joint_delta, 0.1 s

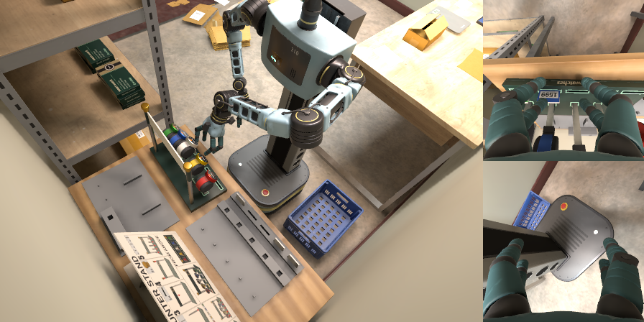R joints -24 52 -61 88 120 -9 7, 63 -169 562, 6 61 -79, 63 -64 -45, 112, tips 19 -66 131, 19 66 131, -19 66 131, -19 -66 131. L joints 98 19 -111 104 69 -67 -1, 486 12 909, 38 -3 -92, 5 100 -1, 50, tips 19 33 131, 19 -33 131, -19 -33 131, -19 33 131. Torso joints 697. Base. Camera 860 562 1880, -39 -36 -85, -78 62 9

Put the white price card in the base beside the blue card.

R501501498501499502502500t500500500i500500500m500500500r500500500 L526651474598482517453501t500500500i500500500m500501500r500500500 B500500500
